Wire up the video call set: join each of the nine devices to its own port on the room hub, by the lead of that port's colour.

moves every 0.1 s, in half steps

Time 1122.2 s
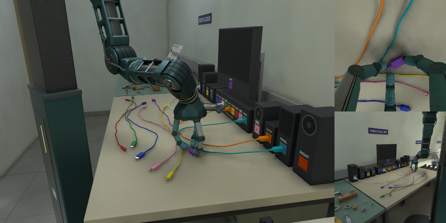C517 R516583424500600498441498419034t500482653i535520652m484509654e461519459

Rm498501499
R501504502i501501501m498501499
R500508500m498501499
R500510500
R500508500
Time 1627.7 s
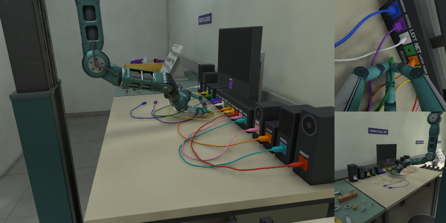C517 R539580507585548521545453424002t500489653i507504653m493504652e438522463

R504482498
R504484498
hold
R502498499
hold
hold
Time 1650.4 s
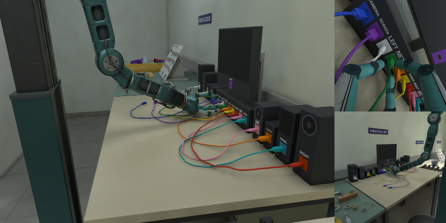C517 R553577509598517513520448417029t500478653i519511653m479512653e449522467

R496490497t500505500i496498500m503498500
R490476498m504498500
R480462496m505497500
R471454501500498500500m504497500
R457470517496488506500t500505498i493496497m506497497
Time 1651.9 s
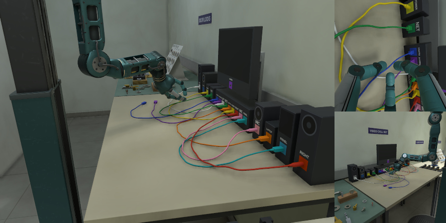C517 R516571531568565532571450451017t500483653i514508652m485508653e438522461

R438504547480480528500
R438502545480480528500
R438502547480480528500
R437504548480482528500
R436504546480482526500
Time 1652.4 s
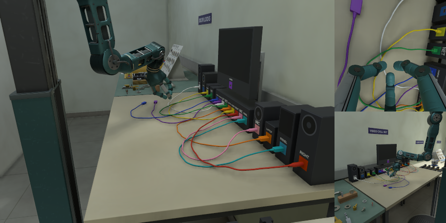C517 R500571542547583529587461471017t500483653i514508652m485508653e446522470

R435506544480482526500
R435506544480482528500
R433510545478482527500
R434516547478482527500
R436522546480482526500
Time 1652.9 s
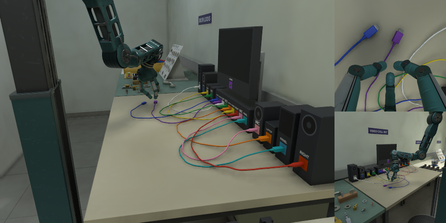C517 R480574555520597515598481494017t500483653i514508652m485508653e453518485

R437524543481482525500
R442524536482484522500
R452520529485488519500
R463516521489490514500
R471512514492494511500
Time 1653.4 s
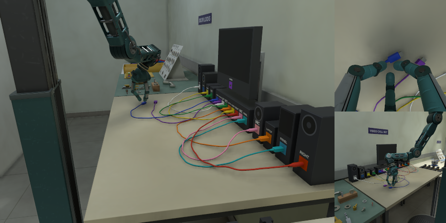C517 R467579562502600503600497508017t500483653i514508652m485508653e457511501

R485508505
hold
hold
hold
R500502500500498500500i506503499
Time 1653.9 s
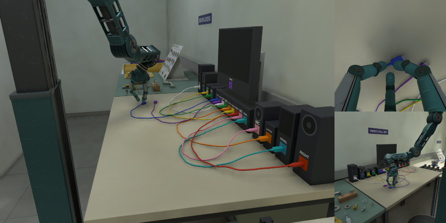C517 R466580562501600502600499508017t500483653i514508652m485508653e457510503

hold
Ri506503499
Ri508505501
Ri509505501
Ri509505501
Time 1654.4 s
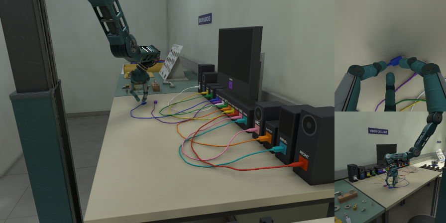C517 R465580562501600502600499509026t500483653i526515652m485508653e457510503

Ri509505501
Ri509505500
Ri507504500
hold
hold
hold
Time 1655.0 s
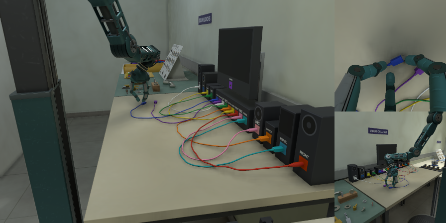C517 R465580562501600502600499509034t500483653i536521653m485508653e457510503

R500512496502504499500
R499520494504508498500
R499520494504506498500
R501516497
R500512500
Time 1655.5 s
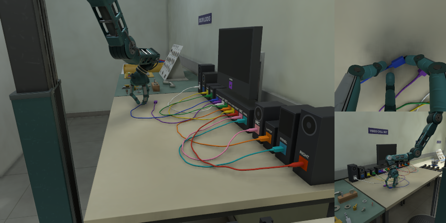C517 R465583561502600503600498505034t500483653i536521653m485508653e456512501

R501510502
R500508500
hold
hold
R500504500
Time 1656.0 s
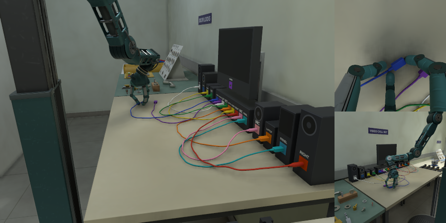C517 R465584562502600504600498505034t500483653i537521653m485508653e457511501

hold
Ri500500499
hold
Rt500507500m506497501
Rm506497500
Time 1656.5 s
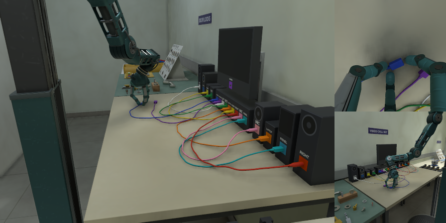C517 R465585562502600504600498505030t500487653i537521652m488507653e457511502

Ri500500501m506496500
Rm507496499
hold
Rt500501499m506496497
Rt500502499i499499500m506496496
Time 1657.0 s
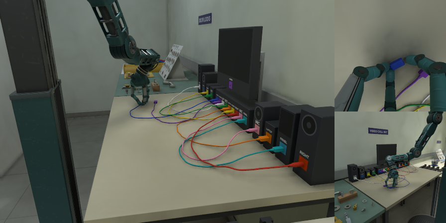C517 R466584562502600504600498505025t500489653i537522653m493504653e457511502

Rt500503498i498499500m504498496
hold
Rt500504498i497499499m503499497
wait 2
R500498500
R500492500
R500486500t500498502i501501501m499501502
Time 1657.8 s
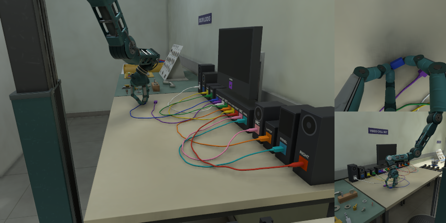C517 R465583562502600504600498505020t500492651i535520652m494503651e456512501

R500484500
R500490500t500498501
hold
hold
hold
Rt500493500m494503500
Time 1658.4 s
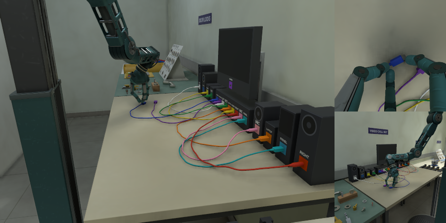C517 R465581561502600503600498505024t500489653i537521653m493504653e456512501

hold
Rm494503500
Rm495503500
Rm497502500
hold
hold
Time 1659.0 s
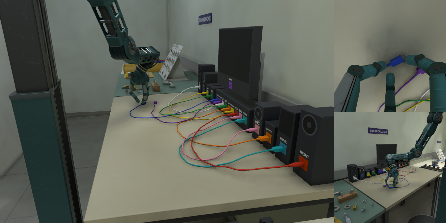C517 R465581562502600504600498505035t500482653i537521653m485509653e456512501

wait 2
R498506496
R497512495498502501500
R497514495
R499514498
R500512500
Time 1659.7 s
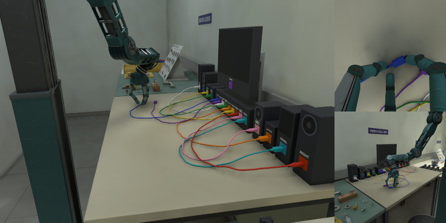C517 R465583561502600503600498504035t500482653i537521653m485509653e456512501

R500510500
hold
R499506498i500500499
hold
Ri498499499
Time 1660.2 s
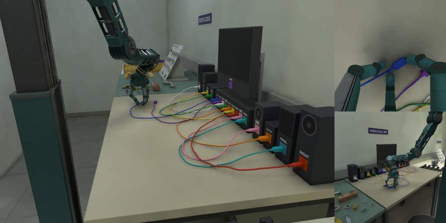C517 R465584561502600503600498504036t500482653i538522652m485509653e456512501

R500504500i497498500
hold
Ri497498501
Rt500507500i498499501m506497500
Ri499500501
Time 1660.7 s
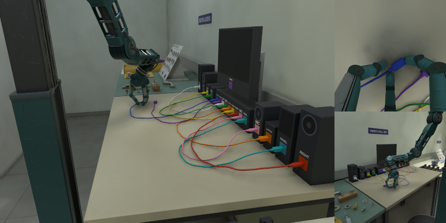C517 R465584561502600503600498504033t500484653i536521653m486508653e456512501

Ri500500501m506497500
Ri501501501m505497500
Ri501501500
Ri501500499
Ri500500498
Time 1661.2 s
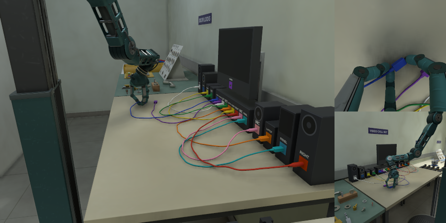C517 R465584561502600503600498504025t500489653i538522653m493504653e456512501

Ri499499498
Ri498499498
Ri498499499
Ri499500501
Ri500500502
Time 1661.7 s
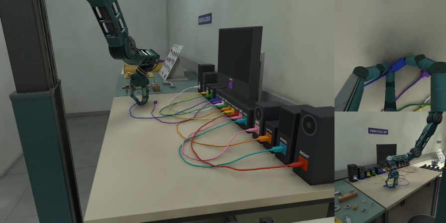C517 R465585561502600503600498504024t500489653i536521651m493504653e456512501

hold
Ri500500501
hold
R500502500502500499500i501500500
R499502498507500496500
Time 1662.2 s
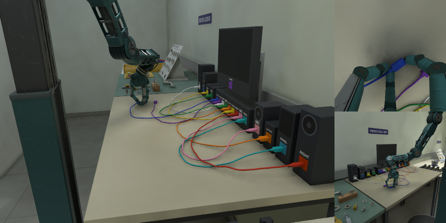C517 R465584561502600503600498504024t500489653i537521653m493504653e456512501

R499502498512500494500
R497502495521500489500
R497502495529500486500
R496502493529500483500
R497502495531500482500
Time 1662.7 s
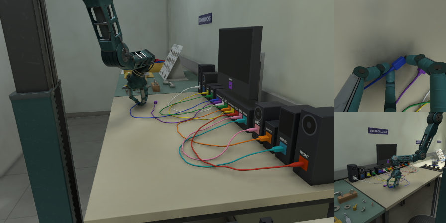C517 R465584560512597522599487503025t500489653i537522653m493504653e450518488

R497504495532500484500
R497504495530500485500
R497504495529500483500t500501500
R497504495531500482500
R497504495532500484500t500501499
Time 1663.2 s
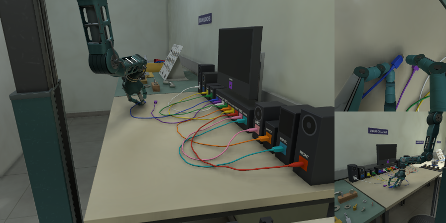C517 R464584560526584548596472497024t500490653i537522653m493504653e443522471

R498506496530500485500t500500499
R500506496530500485500
R497506495531500482500
R497506495531500482500t500500501
R497506495530498485500
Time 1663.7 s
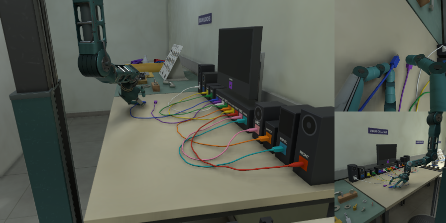C517 R464584559537563569591460488024t500490652i537522653m493504653e439522458

R500504496529500486500
R500506496523500488500
R499504498514500493500
hold
hold
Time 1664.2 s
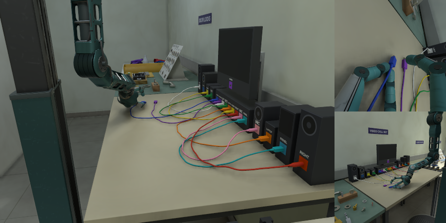C517 R464584559541547578587455481024t500490653i537522653m493504653e437521454

hold
Rt500502499i495497500m502499498
Ri495497502
Ri495497502
Rt500502500i495497502m502499498
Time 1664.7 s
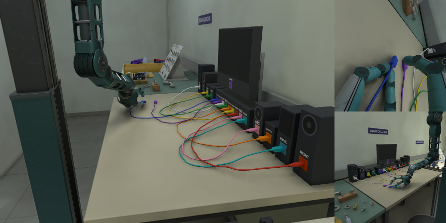C517 R464584559541547578587456481020t500491653i533519654m494504652e437521454

Rt500503500i494497502m503498498
Ri494497502m502499499
Rt500501499i494497501m501500500
Rt500499500i492496500
Ri491495499
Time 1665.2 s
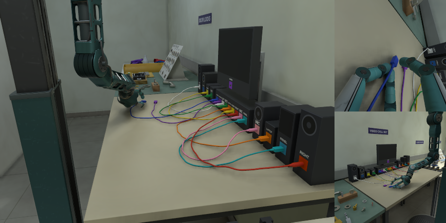C517 R464584559541547578588456481012t500492653i525514656m495503651e437521454

Ri491495499
Ri491495498
Ri490494497
Rt500501499i491495497
hold
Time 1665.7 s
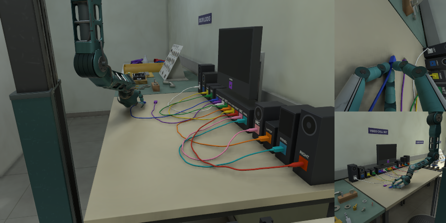C517 R464584559541547578588456481003t500490653i511507654m494503651e437521454

Ri493496497
Rt500503499i490494496
Rt500504498
R500500500t500505498i489494495
R500494500t500506497i488493493
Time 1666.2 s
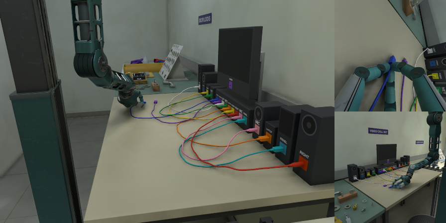C517 R464584559541547578587456481001t500490653i509505654m494504652e437521454

R500488500t500507497
R500482500
R502480499
R500482500
R500486500
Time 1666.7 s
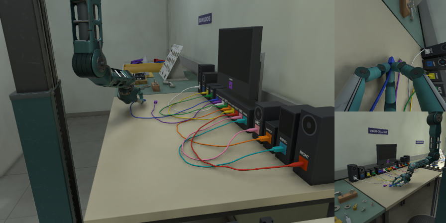C517 R464579559541547578588456481001t500491653i509505654m494504652e437521452

hold
hold
hold
R500490500
R500476500
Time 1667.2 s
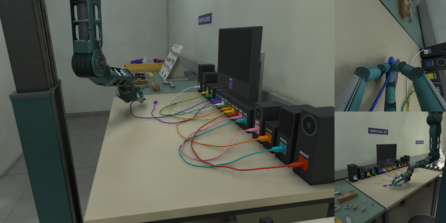C517 R464578559541547578588456481001t500491653i509505654m494504652e436521451

R500460500
R504452503499502498500
R522460513500510496500
R542478526504518494500
R560494539504526491500
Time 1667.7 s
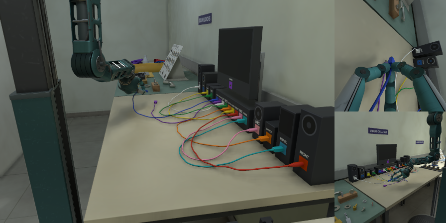C517 R468567561547545576585453475001t500491653i509505654m494504652e437521452

R571504543504530489500
R574506545504532489500
R575506543502532490500
R566504538502528490500
R559504533503524492500
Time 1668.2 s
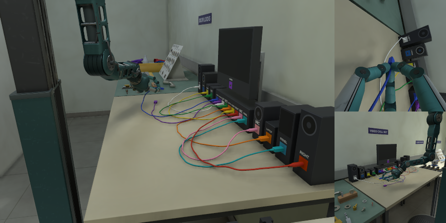C517 R486568571568539562572448454001t500491653i509505654m494504652e442522467

R549504527503520492500
R539502520502516495500
R522502512501510497500
hold
hold
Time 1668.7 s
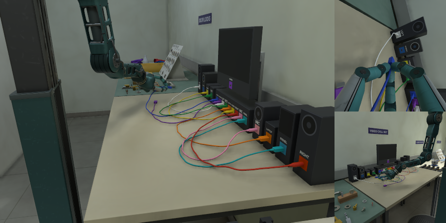C517 R496568577578534552562445444001t500491653i509505654m494504652e444521476

R499502498
hold
hold
hold
hold
Re498510496
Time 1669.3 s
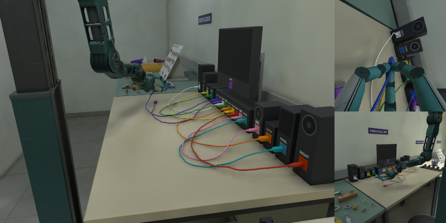C517 R496568576578534552562445444001t500491653i509505654m494504652e444521475

R500500500e499518494
Re499524494
Re499526494
Re499530494
Re499532494
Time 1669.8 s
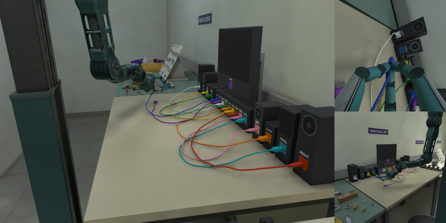C517 R496568576578534552562445444001t500491653i509505654m494504652e444527474

Re499536494
Re498540496
Re498542496
Re499542498
Re500542500
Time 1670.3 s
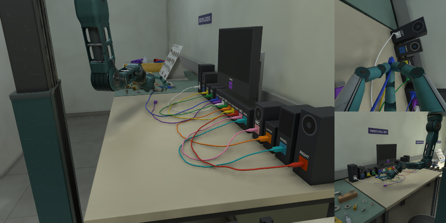C517 R496568576578534552562445444001t500491653i509505654m494504652e443537473

Re501542502
Re502542504
Re503542505
Re503542505
Re502542508
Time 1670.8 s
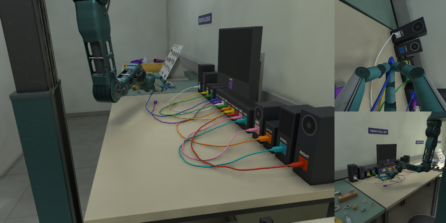C517 R496568576578534552562445444001t500491653i509505654m494504652e443549474

Re503542510
Re503542510
Re504542512
Re504538512
Re504530512
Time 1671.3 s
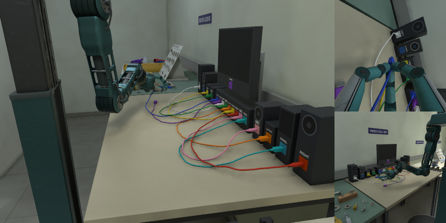C517 R496568576578534552562445444001t500491653i509505654m494504652e444559476

R501502502e503522510
R500504500e502518508
Re503514505
R500504500
hold
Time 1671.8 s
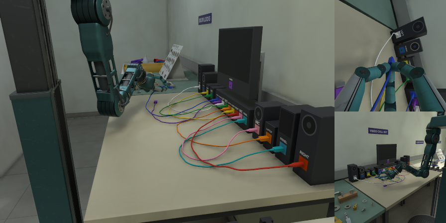C517 R496568576578534552562445444001t500491653i509505654m494504652e445564478

hold
hold
R513504507499504498500
R526504516501510497500
R542502526502518495500
R551504530503522492500
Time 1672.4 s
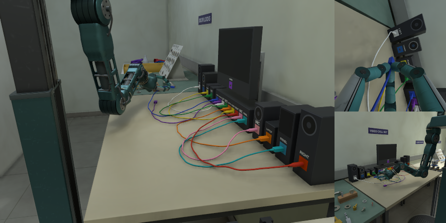C517 R502568579582532547557444439001t500491653i509505654m494504652e446563482

R562504538504526489500
R570506541504530489500
R574502545504530489500
R574502545502530490500
R569506539503528492500
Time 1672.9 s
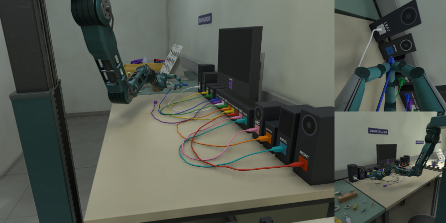C517 R518568588593523527536442427001t500491653i509505654m494504652e452556500

R558514531504522494500
R546524520501514497500
R536532509499506498500
R529534503
R521530503
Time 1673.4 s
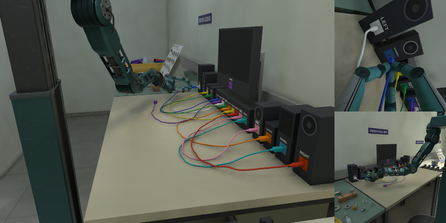C517 R532574594597519513522441422001t500491653i509505654m494504652e457549511

R518522504
R517518503
hold
hold
R500502500
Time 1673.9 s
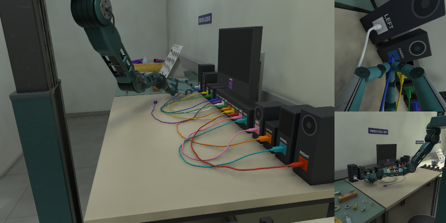C517 R535577595597519513522441422001t500491653i509505654m494504652e459547512

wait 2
R503502501
R507500501
R510500502
R510500502
R508502503
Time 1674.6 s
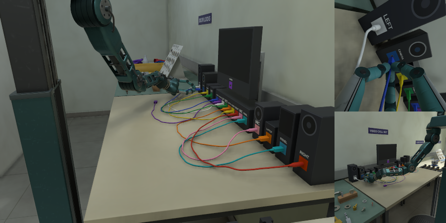C517 R537577595597519513522441422001t500491653i509505654m494504652e460546513

R507502501
hold
hold
hold
R502502499
hold
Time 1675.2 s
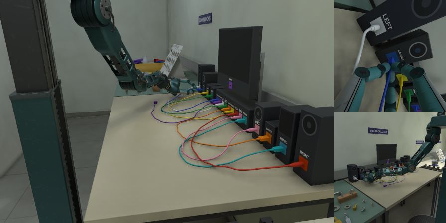C517 R538577595597519513522441422001t500491653i509505654m494504652e461546513

R504502498
hold
R504502500
R504502500
R503502501
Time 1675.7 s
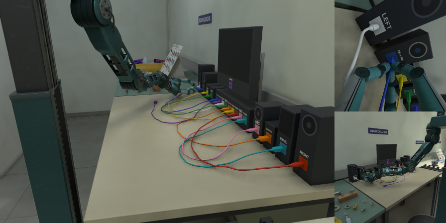C517 R539577595597519513522441422001t500491653i509505654m494504652e461546513

hold
hold
R500502500
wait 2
R502504499
hold
R502504499
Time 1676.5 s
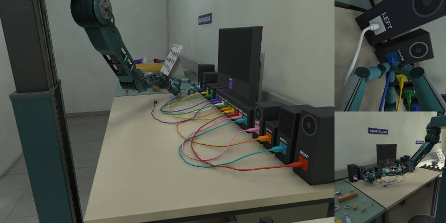C517 R539577595597519513522441422001t500491653i509505654m494504652e461546513

R502502499
R504502500
hold
hold
hold
R504502500
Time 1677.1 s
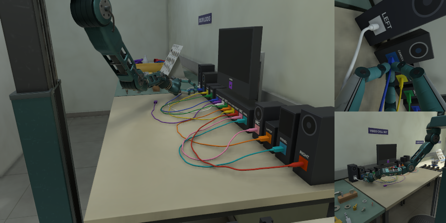C517 R539577595597519514522441422001t500491653i509505654m494504652e462546513

hold
R505504502
R507504501
hold
Rt500501499i498499498
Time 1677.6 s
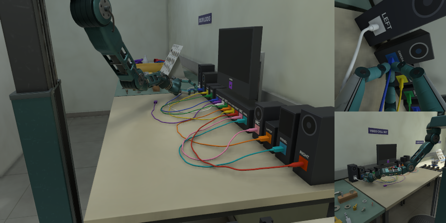C517 R540577595597519514522441422002t500490653i510506654m494504651e462545514

Ri496498497
Rt500502499i495497496m502499499
Rt500504498i493496495
Rt500505498i491495494m503499498
R504504500t500506498i489494495
hold
R506504499
R506506499
